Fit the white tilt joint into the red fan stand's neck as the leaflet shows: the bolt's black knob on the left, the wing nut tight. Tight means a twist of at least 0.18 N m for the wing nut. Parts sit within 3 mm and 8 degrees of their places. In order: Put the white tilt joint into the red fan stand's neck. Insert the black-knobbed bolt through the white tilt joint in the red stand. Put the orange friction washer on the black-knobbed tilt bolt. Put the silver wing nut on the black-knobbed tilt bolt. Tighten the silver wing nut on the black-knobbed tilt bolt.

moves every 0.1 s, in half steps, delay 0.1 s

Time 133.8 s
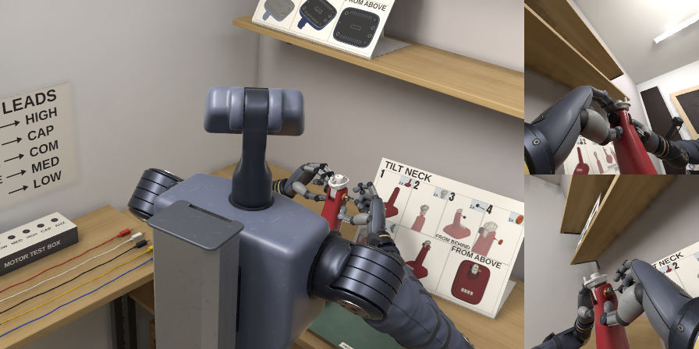C528 R563717629427500569553436555027t516518607i517576608m506544574r490541564l479538559e605734507 L551716640572500431482597481034t515479624i524430625m507429626r490459564l478460558e482728602

R500498500520500480500r500499501 L501500498480500520500t499500500r500501501
R500498500539502463500 L500500500463500538500r500500501
R500498500554500447500 L500500500445500555500t501500500r500500501l501501501e429558458
R500498500565500437500 L500498500434498564500t501499500
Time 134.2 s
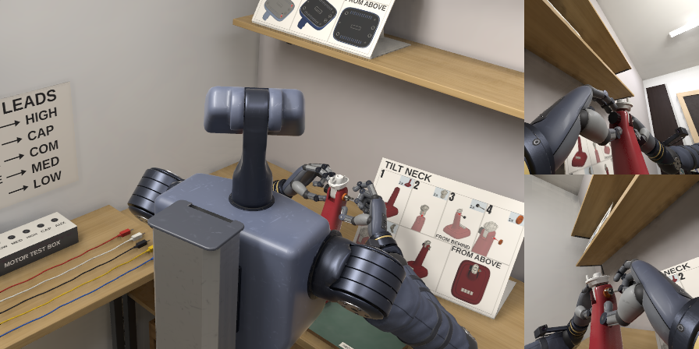C528 R564716629428500569542421544027t516518607i517576608m506544574r490540566l479539559e606731511 L551717640572501431467589467034t513479624i524430625m507429626r490460565l478460559e477734598

R500498500568500432500 L498498499430498566500t501498500
R497498501568498432500 L497498501430498566500t501498500
R498498499568498432500e494452568 L499498502429498568500
R498498499568500432500 L499498502430498566500
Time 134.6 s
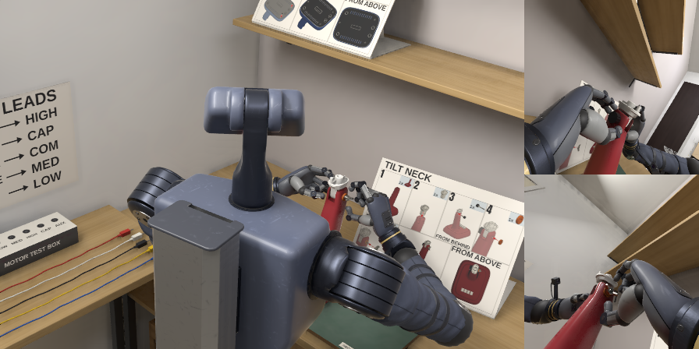C528 R564716629428500569496400496027t516518607i517576608m506544574r490540566l479539560e605724524 L551716640572501430435537434033t514477624i524430625m507429626r490460566l479461560e458740594

R500496500567500434500 L500498500430498566500
R500498500567498434500 L500498500431500569500e444420566
R498498499568498432500 L501498503431500569500
R498498499568500432500 L501500503431498569500
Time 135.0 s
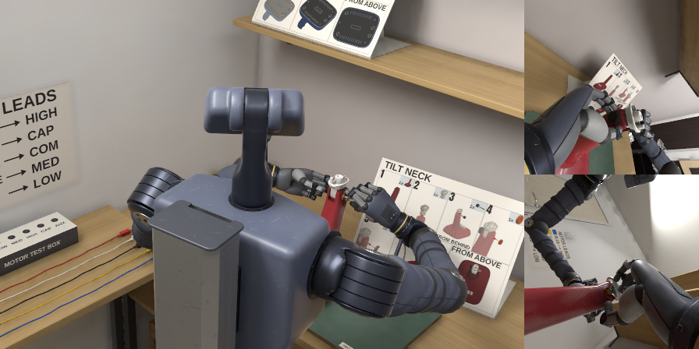C528 R563716629428500569451429449027t516518607i517576608m506544574r490540566l479539560e604713536 L551716640572500431435465433032t515477624i524430625m507429625r490460566l479461560e442728605

R500498500567500434500 L500500500432500568500
R499498497567500434500 L500500500432500568500
R498500499568500432500 L503498499431500569500
R501500498566500433500t501508499i501493500e543456475 L503498499432500568500t500499500m500501500
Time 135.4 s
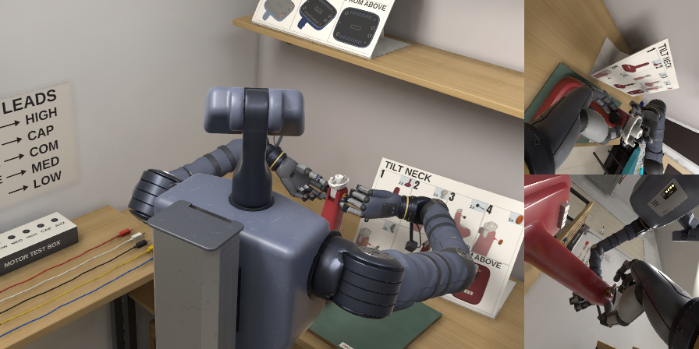C528 R563716629428499569431494428027t516518607i517576608m506544574r490540566l479539560e608704538 L551716640572500431468412466032t515477624i524430625m507429625r490460566l479461560e446713616

R501500498563500436500t501512499i501488500 L501498498435500563500t501493499i499503500m499504499r500500499l500500499
R499500497555500445500i501488500 L501498498442500555500t501486497i499506499m499507498r500500497l500500497
R498498499543500456500t501506500 L501498498454502544500t502479494i499510498m499510497
R498500499530500469500i501495500 L501500498467502531500t499504501i501503501m500503501r500500501l500500501
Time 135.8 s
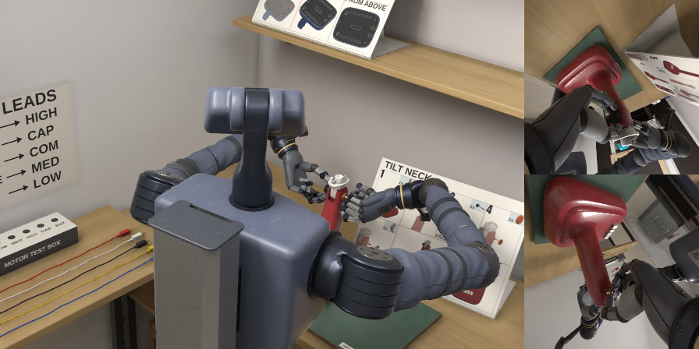C528 R563716629428500569443557441012t517528606i517565608m506544574r490540566l479539560e617696531 L551716640573500432513402514023t516471624i523433625m506433624r490460565l479461559e461702622

R500500500519500482500t500504500 L501502498481500518500t500501501i500500501m501499501
Rt499498500 Lt501490498i499504499m500503499r500499500l500499500
R500498500495500504500t500501498i501493497m500500498r500500499l500500499 L500498500503500495500t502479493i499508497m500508496r500500497l501500497
R500498500482500517500t500503500i500499500m500500501r500500501l500499500 L500500500515502484500t502478492i499509497m500509496l501500497
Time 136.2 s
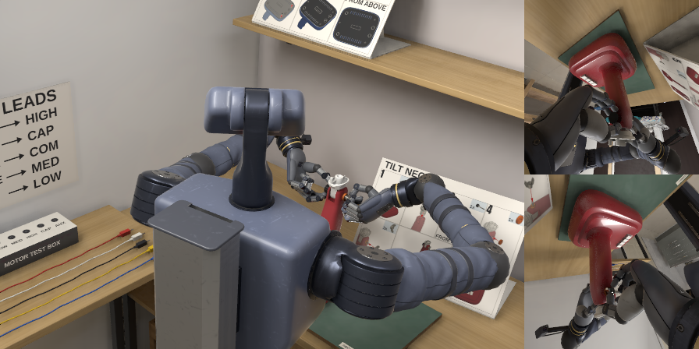C528 R563716629428500569453574452006t517532606i518561608m506544574r490540566l479539560e619694529 L551716640573500431528409530020t515470624i523436625m506435625r490460565l479461559e468699623

R499500502469500530500m500500501r500500501 L500502500531500470500t502478492i499512496m500512496r500500497l501500497e452516500
R499500502454500544500t500501500i500498500m500500501r500501500 L500502500546500456500r500500497
R499500502440500559500t501504498i501493497m500500497r500500497l501501498 L500502500560500441500l500500498
R499500502432500568500t502507496i502490495 L502502501569500431500i498510497r500500497l500500498
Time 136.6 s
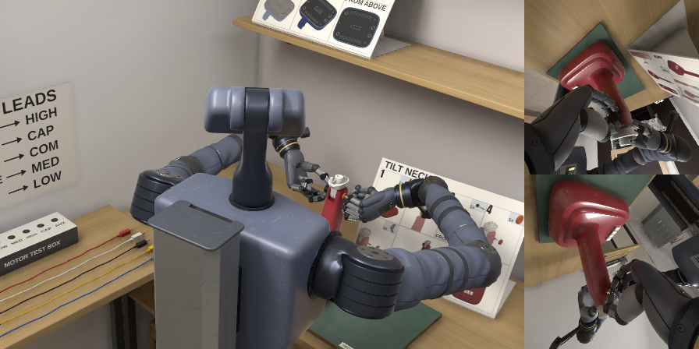C528 R563716629428500569440550437004t517533606i518559608m507544574r490540566l478538560e615696533 L551716640572500431508401508016t516468624i524437625m506437625r491460561l479461555e459703622

R501500503428500573500t501506496i501493496m500500497r500500497l501501497 L500500500574500427500
R502502504427500571500t501505497i501493497m500500497r500500497 L500500500574498427500t501477492m499510496r499499497l500499498
R501502503427500571500t501503498i501495498m500500497r500500497l500500498 L500500500574498427500
R501502503427502571500t501502499i501496499m500500497r500500497l500500498 L500500500573500429500
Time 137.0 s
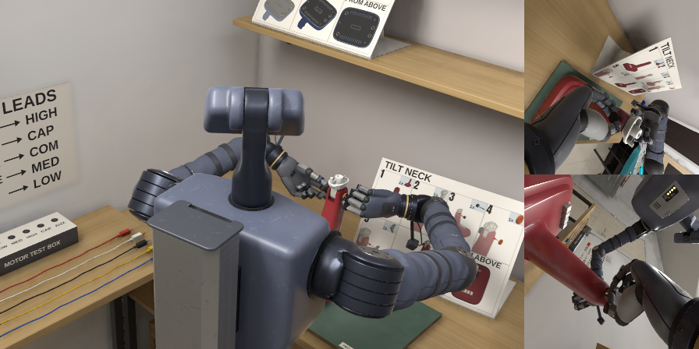C528 R563715629428501569433478429003t517533606i518558607m507544570r490540562l479540556e606705539 L551716640572500431459420457016t516469624i524437625m506437625r490460558l479460553e444715615

R501504503429502571500t500501499m500500497r500500497l500500498 L503500499571500429500r500499499l500499499
R502504501431500569500t501500499i500497499r500501499l500501498e498550463 L503500499571500429500
R502504501431500569500t501499500m499500500l500501500 L503500499571498429500
R501504503429502568500t501499500i500498500m500500502r500501502l500500502 L503502499568498430500t500478492r500498499l500499499
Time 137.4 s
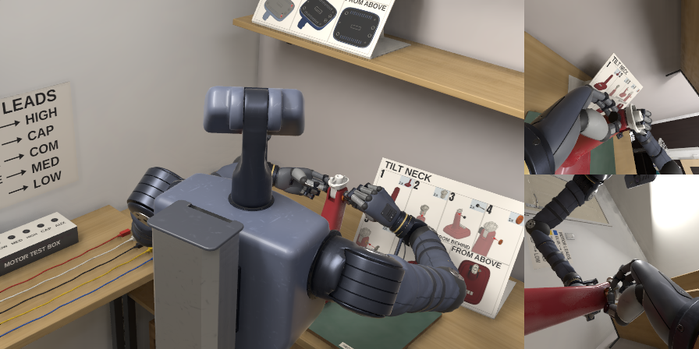C528 R563716629427500569461418459003t517533606i519558608m507544567r490540559l479540554e604716534 L551716640572501430431483429016t516468624i524437625m505437625r490459557l478459552e444731602

R502504501429502568500m500500503r500500503 L501502498568500430500
R502504501431502569500m500500503l500499502 L503502499571500429500
R500504500429502571500m500500503r500500502 L503500499572500427500
R500504500429500568500l501500501 L503500499571502429500
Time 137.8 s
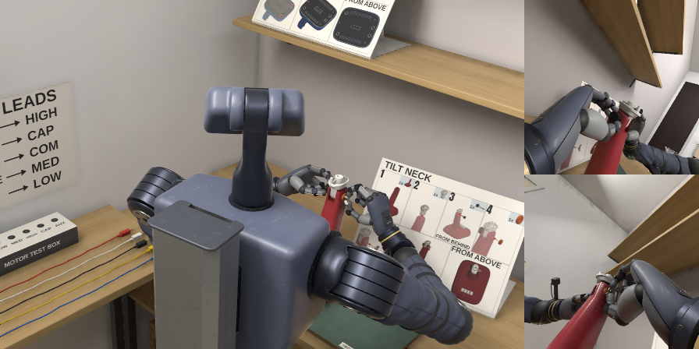C528 R563716630428500569509401510004t517532606i519558608m506544569r490541562l478540556e605726521 L551716640573501431442554439016t516468624i524437625m505437625r490457556l478458551e462741593

R500504500440500559500i500499499r500500501l501500501e500526450 L503500499560502441500
R498502499454500544500l500500501 L501498498545500453500t499484495i499507498m500507497
R498502499470500528500i500499500l499500500 L501498498530500469500t500495498i500502499m500502499
R500502500485502516500t500499500i500501500m500500499r500500499 L501500498518502483500t500501500i500499500m500499500
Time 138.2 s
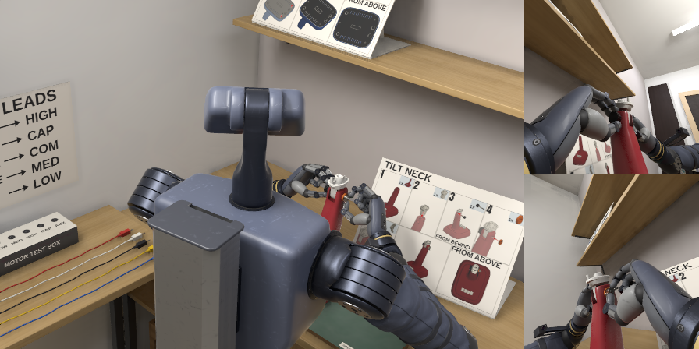C528 R563716630427500569548428550004t517532606i519558608m506544571r490541563l479540557e606732510 L551716640573500432475593473016t516468624i524437625m505437625r490457556l478458551e478732599

R500500500494502506500t500497500i500502500l500500499 L501498498508502491500t500502500i500498500m500498500
Rt500495501i500504500 Lt499503500i500497500m500497500
R500500500500500500500t499495500i499506500 Lt499505500i500496500m500496500
Rt499489501i498514500m500500502r500500502l500500501 Lt499506500i500496500m500496500r500501502l500501501
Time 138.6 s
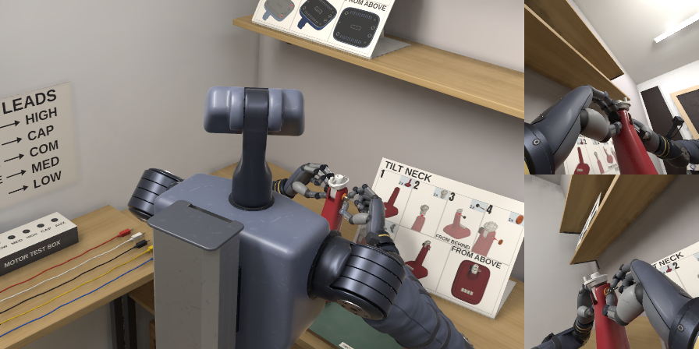C528 R563717630428500569553436555008t517529607i519560608m506544570r490541562l478539556e604734508 L551716640573500431483597481022t517471624i524434625m505434625r490457556l478458551e481728602

Rt498489501i498514499m500500503l500500502 Lm501497500r500502506l501502505
Rt500493500m500500503 Lr500502504l500502504
Rt500498499i499504500r500500502l501500502 Lr500503504l501502506
R500500500504500498500m500500501 L500500500498500503500r500501505
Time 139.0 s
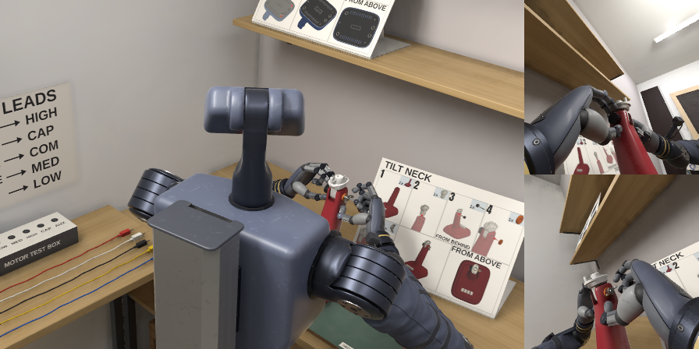C528 R563717630428500569553436555027t516517608i517575607m506544573r490541564l478539558e604734508 L551716640573500431482597481031t516476624i524430625m506430625r490459560l478460554e482728602

R500498500517500485500 L500500500485500516500l501500504
R500498500534500467500 L500500500467500531500r500499503l500500502
R500498500554500447500 L500500500451500549500m500499500l500500501
R499498502568500432500 L498500499436500561500r500500501e418552461
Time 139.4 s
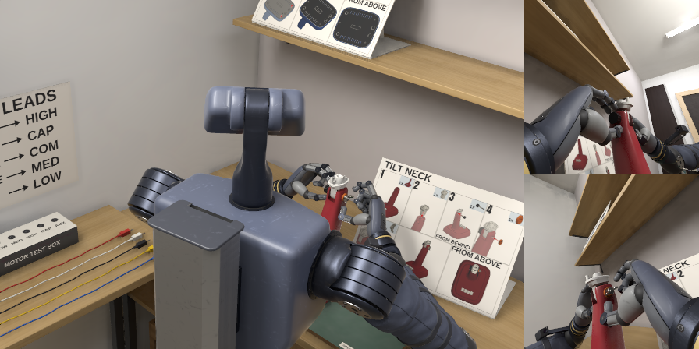C528 R563716630428500569544423546027t516518607i516576608m506544574r491541566l479539559e605731510 L551716640572500431471591470031t516477624i524430625m506430625r490460565l479461559e478733598

R499496502574500427500 L497500501430498566500
R498496499574498427500 L497500501429498568500
R498498499574498427500 L499498502428498570500
R498498499576500425500 L500498500428498570500
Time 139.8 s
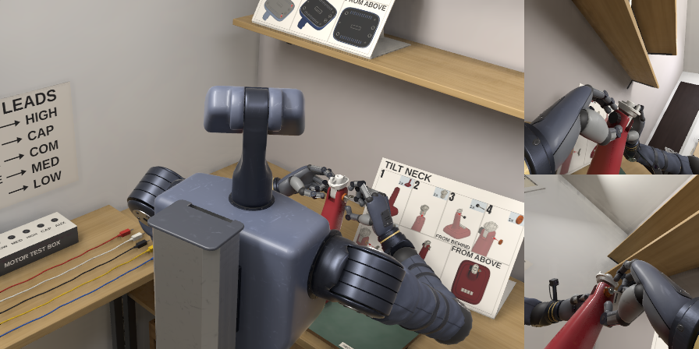C528 R563716630428500569496400495027t516518607i516576608m506544574r491541566l479539559e605723524 L551716640572500431437542435032t516477624i524430625m506429625r490460566l479461559e459740593

R498498499576500425500 L500498500429500568500
R498498499574498427500 L500498500429500568500
R500498500574498427500 L501498503429498568500
R500498500574500427500e525440516 L501500503429498571500
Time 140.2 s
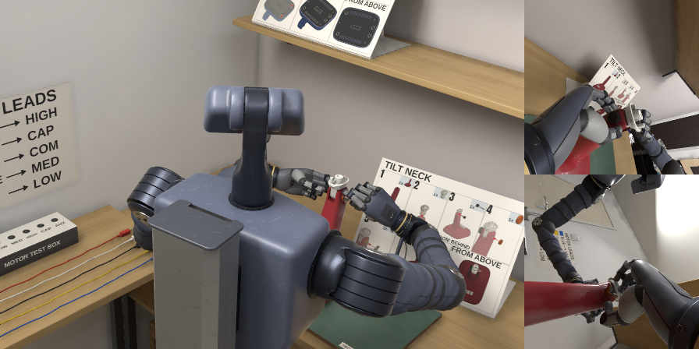C528 R563716629428500569447435445027t516518607i516576608m506544574r491541566l479539559e603712537 L551716640572500430434469432032t516477624i524430625m506429625r490460566l479461559e443729604

R499498497574500427500 L500500500429500571500
R499498497574500427500 L500500500429500568500
R501500498574500427500 L502498501429500568500
R501500498572500427500t501505500i501495500 L502498501431500569500t499496500i500504500m500504500
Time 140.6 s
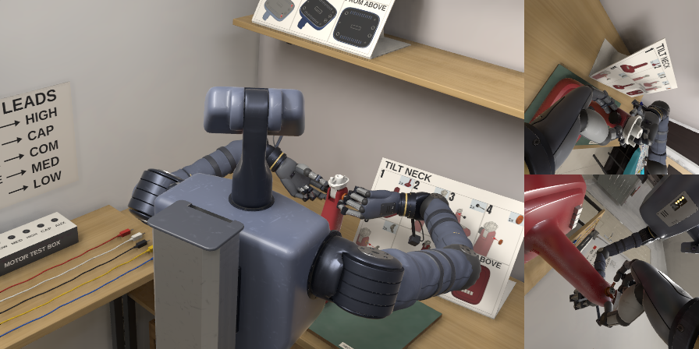C528 R562716629428500569431509428027t516518607i516576608m506544574r491541566l479539559e610701537 L551716640573499431466413465032t516477624i524430625m506429625r490460566l479461559e445714616

R499500497568500432500t501512500i501488500 L500498500435502565500
R498500499561500440500i501488500 L501498498442502555500t500492500m500504500
R498500499548500453500t501508500i502489500 L504498498454500544500t500497500i500504500m500504500
R500498500535500465500i501495500 L502500497466500533500t500497500m500504500
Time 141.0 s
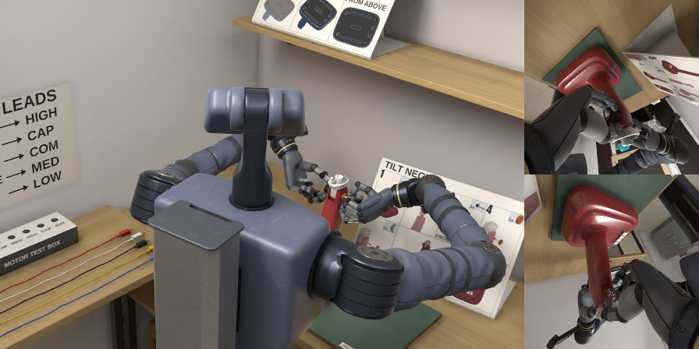C528 R562716629428500569453573451013t517527607i517566608m506544574r491541566l479539559e619694529 L551716640573500431512401513024t515472624i524434625m506433625r490460566l479461559e461703622

R500500500522500478500t500504500i500496500 L501500498480502520500t500503500i500504500m500504500
R500500500510500488500t499500500 L500500500489502509500t500495499i499501500m500501500
R498500499498500499500t500499498i501494498m500500499r500500499l500500499 L500500500500500500500t501484496i498505499m500504498r500500498l500499498
R498500499487500513500t501505496i502490495m500500497r499500497l500500497 L501498498512500489500t503475492i498508497m500508496r500500497l501500497
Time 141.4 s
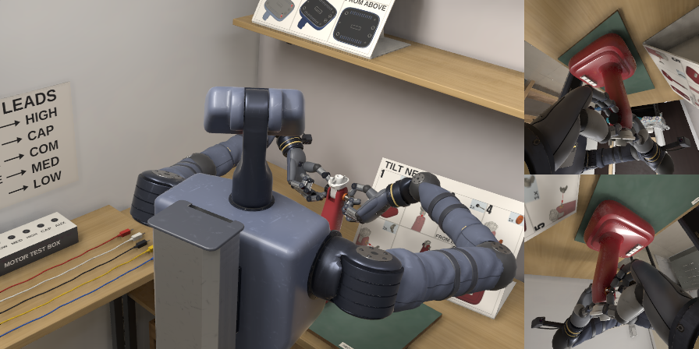C528 R562716629428500569468589467005t517532607i518560608m506544574r491541566l479539559e621692526 L551716640572500431529409530020t515472624i524437625m506436625r490460566l479461559e469699622

R500498500472500527500t502511494i503485492 L500500500525500476500t503477492i498510496m500510495l501500497e458512501
R502498501459500540500t501510496i502488494m500500497r500500497l501500497 L500502500537500462500t502477492i498513496m499513495r500500497l501499498
R500500500446500553500t502508497i502488495m500500497r500500497 L500502500550500449500r500500497l501500498
R499500502435500563500t502505497i501491495m500500497l501501498 L500500500561500440500i499512496r500500497l500500498
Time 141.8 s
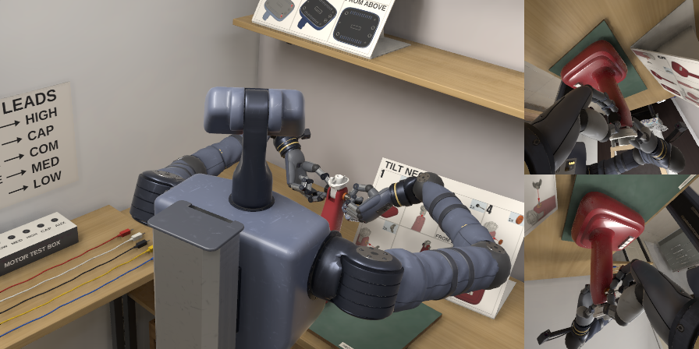C528 R563716629428500569453573451003t517533606i520557608m506544571r490541563l479539556e619694529 L551716640572500431512402513017t516468624i523437625m506436625r490460563l479460556e461702622

R499498504432500568500t502502498i498493496m500500497r500500497l500500498 L500500500565500437500m500511496r500500497l500500498
R499498504431500569500t502500499i499494497m500500497l500500498 L500500500565500437500
R501500503431500569500t502499499i500495497m500500497r500501497l500500498 L501500498566500436500t501477492i498510497m500510496r500499497l500499498
R501500503431500569500t501498500m500501498r500501499l500501499 L501500498565498435500
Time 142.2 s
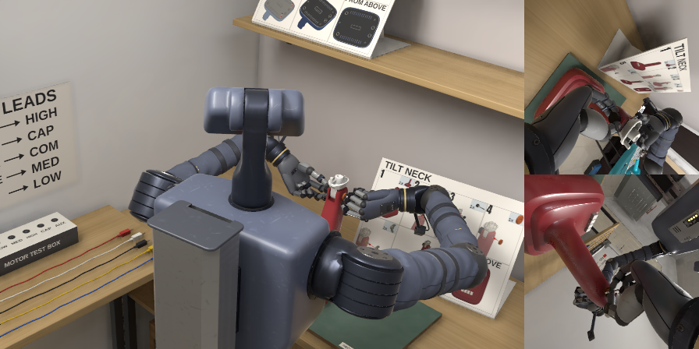C528 R563716629428501569432512428003t517533606i518557609m507544567r490541559l479540554e610701537 L551716640572500431468411466016t516469624i524438625m505437625r491460559l479460554e446713617

R502502504431502569500i500496498m500500501r500501500l500501501e471542505 L501500498563498436500t501478492i498509497m500509496l500499498
R502502504431502569500i500497499m500500503r500500502l500500502 L501502498563500436500t500479493r499499499
R502504504431500569500t501499500m500500504r500500503l500499503 L503502499565500435500t500480493l500499499
R502504504429500568500t501499500i500498499m500500503r500499503 L503502499565500435500i499509497r499499499
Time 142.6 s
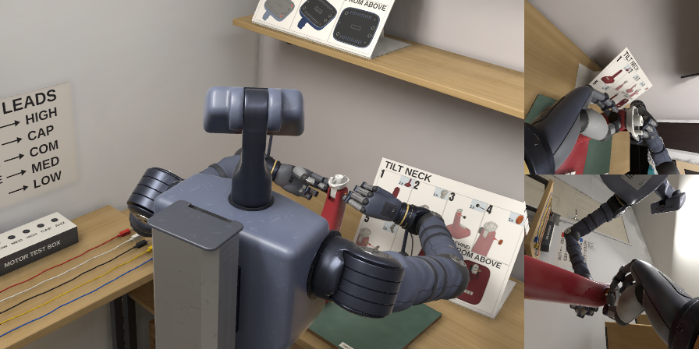C528 R563715629428500569443442441004t517531606i519557608m507544567r490541559l478541554e604710538 L551716640572501431436461433016t516469624i523438625m505437625r490459557l479459552e441727606

R501504503428502570500m500500503r500499503l501500502 L503502499565500435500r500498499
R502506501429502571500t501500500i500497499 L503502499565500435500
R502506501431500569500t501502499i501496498m499500500r500501500e510544437 L503502499565500435500
R502506501429500568500t501503499i501495498m500500497r500501498l500500498 L503502499565502435500
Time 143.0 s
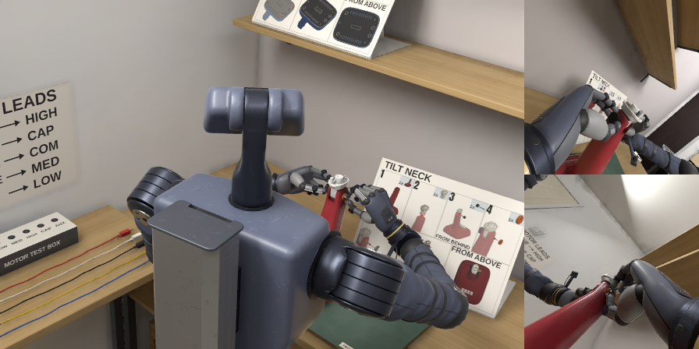C528 R563715630428500569485402484005t517530606i518557608m507544570r490540563l479540556e604722527 L551716640573501431434529431016t516469624i524438625m505437625r490457556l478458551e455740594

R500506500429500568500r500500497 L503502499565502435500
R500506500432502568500t500501499m500500497r499500497l500500498 L503500499562502438500
R498506499441502557500t500500499i500496498m500500499 L501500498554502447500
R498504499454500544500i500498499r500501500 L501500498542502458500t499486496i499506498m501506498
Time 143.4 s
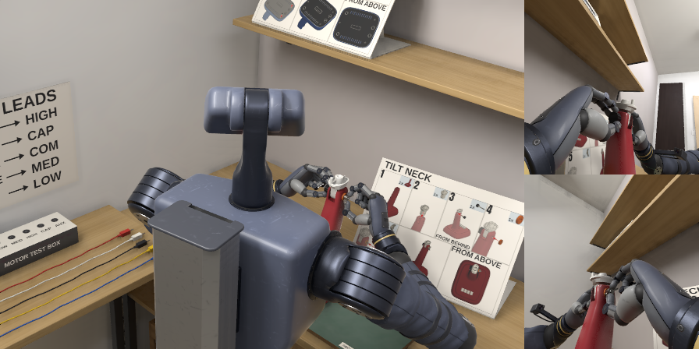C528 R563716630428500569534413535004t518531606i519556608m506544567r490541560l479540554e606729514 L551716640573501431461583459016t516469624i524438625m505437625r490457556l478458551e473737596

R498504499470500528500t501500500i500499500m500500501r501500501 L501498498527502470500t500496499i500502499m500502499
R498504499482500517500i500501500l500500501 L501498498515502484500t500501500i500499500m500499500
Rt500498500i500503500 L501498498507502493500t500502500i500498500m499498500
Rt500496501i500504500 Lt500503500i500497500m500497500
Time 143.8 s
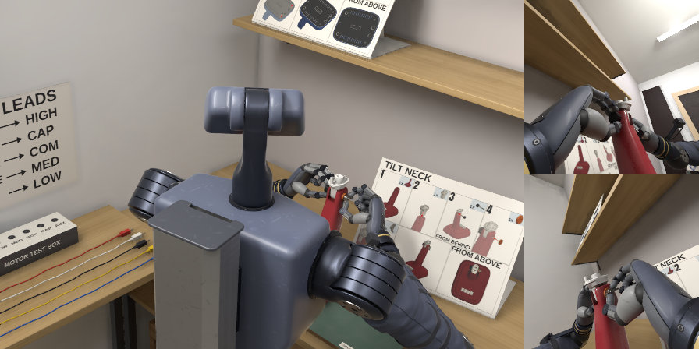C528 R563716630428500569553435555005t518531606i518557608m506544567r491541560l479540554e604734508 L551716640573500431481596480018t516470624i525436625m505436625r490457556l478458551e481729602

Rt500495501i500505500 Lt500505500i500496500m500496500
Rt499489501i498515499m500500503r499500502l500500502 Lt499506500i499495500m501495500r500501502l500500503
Rt499489501i498515499m500500505r500499503 Lt499504500m501497500r500502506l500501504
Rt499494499m500500505 Lr500501504l501502506
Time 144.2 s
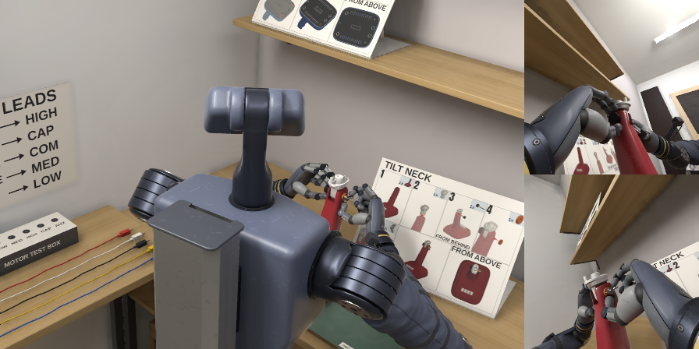C528 R563717630428500569553436555015t517524607i518565608m506544568r491541561l478540555e604734508 L551716640572500431482597481028t516475624i524432625m505431625r490457556l478458552e482728602

Rr500500502l500500502 Lr500503504l500501503
R500498500502500497500m500500502r499500502 L500500500498500503500t499502500r500502504
R500498500514500485500r499500503l501499502 L500500500486500515500l500500502
R500500500531500470500r500500502 L500502500470500531500t500501500e461542472
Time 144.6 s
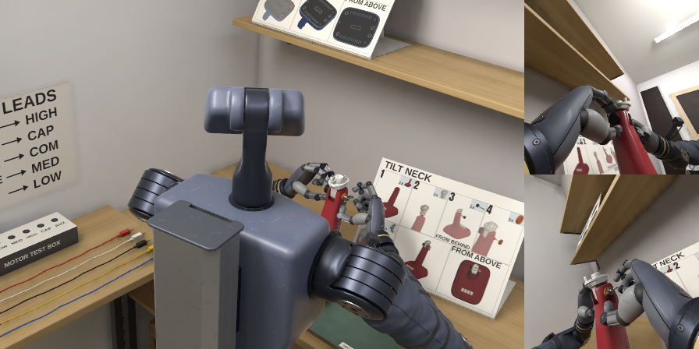C528 R563717630428500569552435555027t516518606i516576607m506544573r490540564l478540558e604734508 L551716640572500431481596480031t515477624i524430625m506430625r490461563l478460557e481728602

R500498500551500452500 L500500500452500547500r500499502
R500496500565500437500 L500500500436498561500
R500498500571500429500 L498500499430498566500t500499500l500501501
R497498501572498427500 L497498501430498566500e400512496
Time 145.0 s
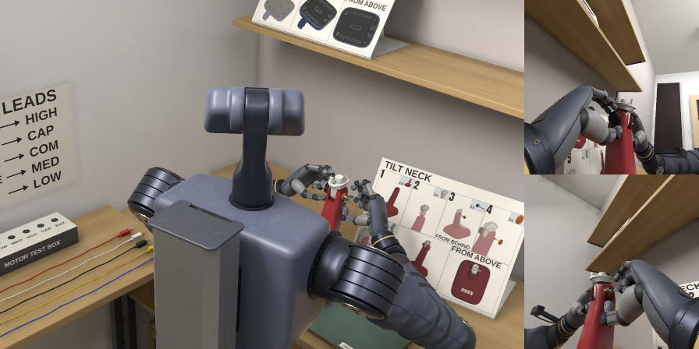C528 R563716630428500570525407526027t516518606i516576607m506544574r490540566l479539559e605728516 L552716640572501431452573451032t515477624i524430625m506430625r490460565l478460558e470739594

R497498501572498430500 L499498502429498568500l501501501
R497498501572500430500 L500500500429500568500
R498498499572500430500 L500498500429500568500
R501496498571498429500e502438552 L499496502431498569500
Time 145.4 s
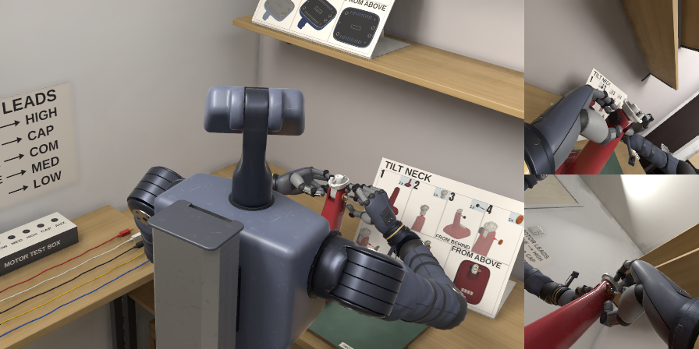C528 R563716630428500570473408472027t516518606i516576607m506544574r490540566l479539559e603719530 L551716640572500430431508428031t515477624i524430625m506430625r490460566l479461560e449737597

R500498500572500427500 L499498502431498569500
R498496499573500429500 L501500503431500569500
R498498499572498430500 L502500501429500568500
R501500498571498429500 L502500501431500569500
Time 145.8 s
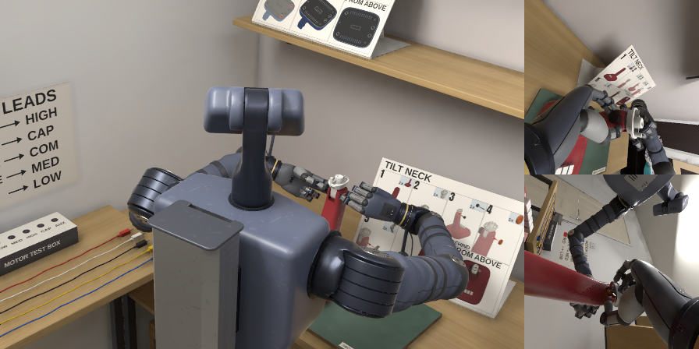C528 R562716630428500570436461434027t516518606i516576607m506544574r490540566l479539559e605707538 L551716640572500431445439443031t515477624i524430625m506430625r490460566l479461560e441720611

R499500497571500429500 L500500500431500569500
R499500497569500431500t500503500i500496500e547456469 L500498500432500568500t500497500i500503500m500504500
R499500497567500434500t501511500i501488500 L501498498434500564500t500496500i500504500
R499500497561500440500t501511500i501488500 L503498499440500559500i500504500m500505500
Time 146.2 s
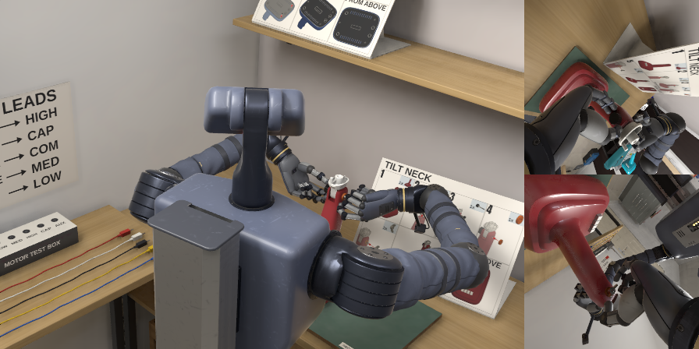C528 R562716629428500569435535433026t516519606i516575607m506544574r490540566l479539559e613698535 L551717640573500431488402487030t515476624i524431625m506431625r490460566l479461560e451707620

R498500499549500451500i501489500 L503498499452502547500t500497500i500504500m500504500
R500498500536500464500t501504500i501495500 L502498497462502535500t500497500i500504500m500505500
R500500500523500477500t500504500i500496500 L501500498476500522500t500497500i500504500
R500500500512500489500t500501500i500499500 L501500498488500511500i500501500m500501500
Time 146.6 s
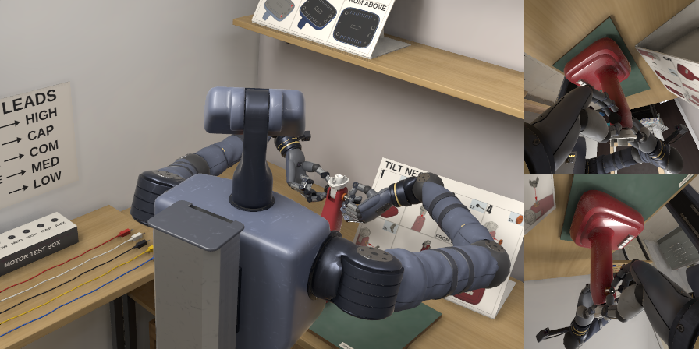C528 R562716629428500569457579455008t517530606i518562608m506544574r490540566l479539559e620693528 L551716640573500431524406525021t515472624i524436625m506436625r490460566l479461560e466700623

R498498499500500500500t500498499i501495498m500500499r500500499 L501498498500502500500t501487496i499504498m500505497r500500498l500499498
R500498500488500511500t500499500i500499500m499500500r499500500 L501500498511500491500t502478493i499509497m500510496r500500497l500500497
R500498500475500524500t500502499i500498499m499500500 L500500500525500476500t502476491i498511496m499512494
R500500500460500539500t501508497i501494497m500500498r500500498l500500498 L500500500537500462500t502477492i498512496m499513495r500500497l501500497e442520498
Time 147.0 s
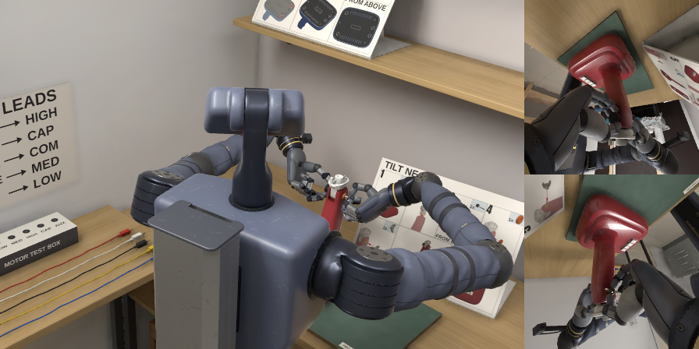C528 R562716629428500569458580456006t518530606i518559607m506543574r490540566l479539559e620693528 L552716640573500431526407526017t516470624i524437625m506437625r490460564l479461558e467699623

R499500502444500556500t501512494i502489494m501500497r500500497 L500500500554500447500t501481494i498510497m499511496r500500497
R499498502431500569500t501507497i501493497m501500497l501500497 L500500500567500434500t501485496i499508498m500509497r500500497l501499498
R499498502426500573500t501508497i501492497m500500497r500500497 L500500500573500429500t500484495r500500497l500500498
R501500503424500575500t501506498i501493497m500500497r500500497l501501498 L500500500573500429500t500482494i499509497m500509496l500500498
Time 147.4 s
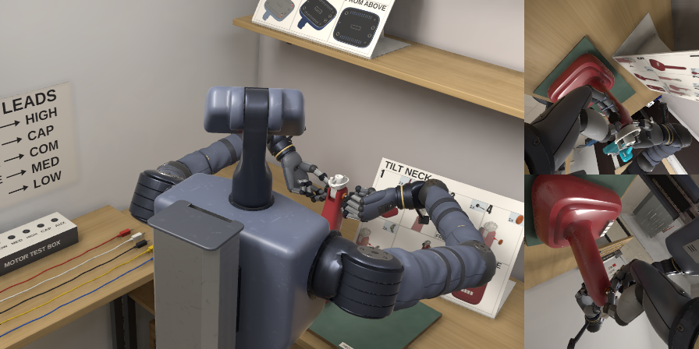C528 R562716629428500569435535432003t517533605i518558607m507544571r490540563l479539557e613698534 L551716640572500431488401488017t516470624i523437625m505438625r490460561l479460555e452706620

R501500503423500576500t501505498i501494497m500500497l500500498 L501498498573500429500t499483494r500499497l500500498
R501500503423500576500t501503499i501496498m500500497r500500497l500500498 L501498498573500426500t500480493i499510497m500510496l500499498
R501502503424500575500t501502499i501497499m500500497l500500498 L501500498572500427500t500478492m500511495
R501502503427500571500t500500499i500498499m500501498r500501498l500501498 L501500498569500431500t500477491i498511496r499499499l500499499
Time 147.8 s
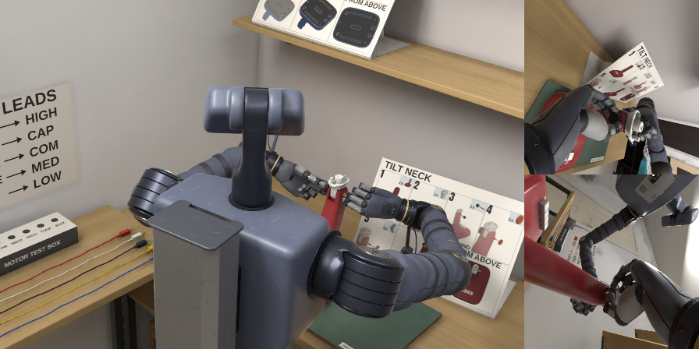C528 R563716629428500569438457435002t517534606i518558608m507544567r490540560l479539554e604708539 L551716640572500430443442441016t516470624i524438625m505438625r491459557l479460552e441721610

R501502503428502570500m500501500r500502500l500501500e501552458 L501500498568500432500t500477492l500499499
R501502503429502571500t500499500i500499500m500500502r500502501l500500501 L501502498567500431500r499499499
R500504500429500571500t501500500i500498499m500499503r500501502l501500502 L501502498567500431500
R500504500428500570500t501502499i501496498 L501502498569500431500
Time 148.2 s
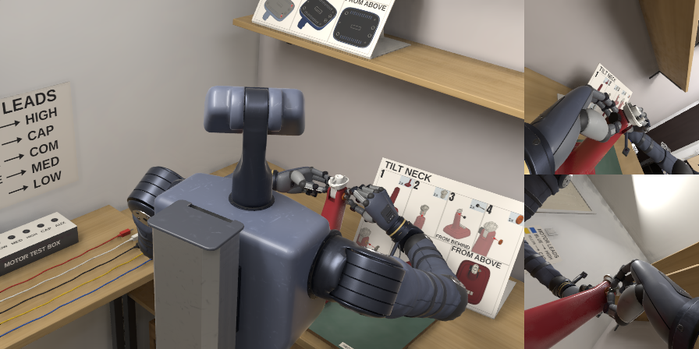C528 R563716630428500569476406475004t517533606i518559608m507544566r490541559l478540554e604719530 L551716640572501431431512428016t516469624i524438625m505438625r490458556l478459551e449737597

R500502500427502571500t501503499m500500499r500500499l500500499 L501502498571500429500t498482494i499508498m500509497r500498499
R498502499426502573500r500501498l500501498e508538429 L501502498573500429500t498485495i499507498m501508497
R498502499433500566500m500501498 L501500498566500436500t498482494i499508497m500509496
R498502499446500553500i500497499 L501500498553502449500i498509497
